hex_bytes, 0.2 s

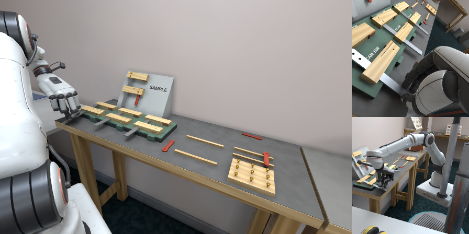R -475 356 723, 0 100 0, 90 0 -43, 9, tips 22 51 176, 33 82 178, 9 82 177, -14 57 93, -30 55 84. Base. Camera 392, 3 42 91, 100 -6 0

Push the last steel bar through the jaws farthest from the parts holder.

8807FE809800800800E957F97DA81180881580B7FB8208068008008007FC80C803800800800
